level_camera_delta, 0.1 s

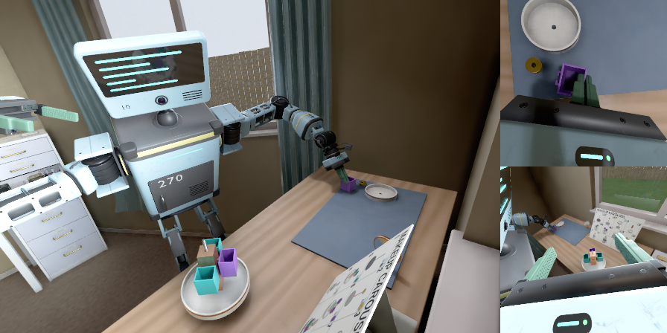R -428 43 468, 94 34 1, 3 -6 -100, 110. L 356 521 885, 29 84 -46, -85 0 -53, 2. Base. Camera 589, -6 40 91, 99 14 0

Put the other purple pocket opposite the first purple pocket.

R499500500 L486467485500502500501 B500500500
